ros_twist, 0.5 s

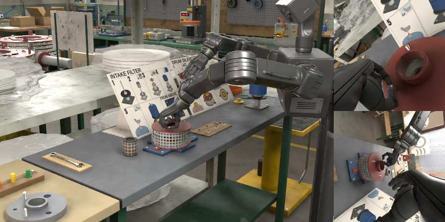R 491 -125 232, 53 -8 -84, 15 99 0, 72, tips 13 -3 104, 18 82 105, 4 81 105, -11 82 102, -23 82 89. L 557 143 86, -1 0 -100, -99 11 1, 3, tips 14 -27 90, 17 -49 91, 5 -38 53, -8 -36 48, -19 -35 43. Base. Camera 388 1690 614, 11 -95 -28, -99 -12 1

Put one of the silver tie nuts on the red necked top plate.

right_twist: {linear: {x: 0.000, y: 0.000, z: 0.000}, angular: {x: 0.00, y: 0.00, z: 0.00}}
right_gripper: {position: 0.072}
right_thumb: {thumb_x: 0.000, thumb_y: 0.000, thumb_z: 0.000}
right_index: {index_x: 0.000, index_y: 0.000, index_z: 0.000}
right_middle: {middle_x: 0.000, middle_y: 0.000, middle_z: 0.000}
right_ring: {ring_x: 0.000, ring_y: 0.000, ring_z: 0.000}
right_little: {little_x: 0.000, little_y: 0.000, little_z: 0.000}
left_twist: {linear: {x: 0.002, y: 0.000, z: 0.001}, angular: {x: 0.00, y: -0.01, z: -0.84}}
left_gripper: {position: 0.000}
left_thumb: {thumb_x: 0.000, thumb_y: 0.000, thumb_z: 0.000}
left_index: {index_x: 0.000, index_y: 0.000, index_z: 0.000}
left_middle: {middle_x: 0.000, middle_y: 0.000, middle_z: 0.000}
left_ring: {ring_x: 0.000, ring_y: 0.000, ring_z: 0.000}
left_little: {little_x: 0.000, little_y: 0.000, little_z: 0.000}
cmd_vel: {linear: {x: 0.000, y: 0.000}, angular: {z: 0.000}}
